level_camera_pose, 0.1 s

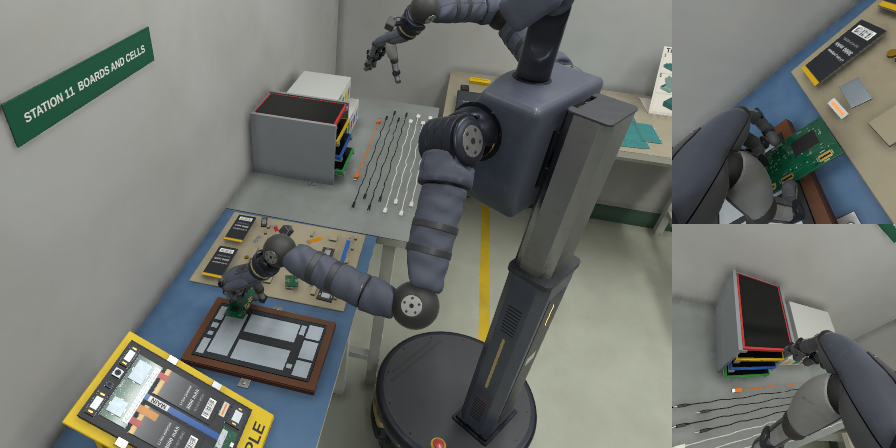R 156 529 1401, 0 100 0, -67 0 74, 96, tips 15 -12 123, 21 106 124, 4 106 125, -13 107 122, -28 104 102. L -184 913 872, 2 100 0, 97 -2 -24, 28, tips 17 -18 107, 16 -77 108, 6 -46 63, -10 -43 56, -22 -42 51. Base. Camera 957, 3 61 79, 100 -5 0
R539632600500600500433500574096t500500500i500500500m500500500r500500500l500500500 L454728468502600500597498476028t500500500i500500500m500500500r500500500l500500500 B500500500

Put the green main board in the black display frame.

L450728455502600500597498476013t500494498i501508498l501500501
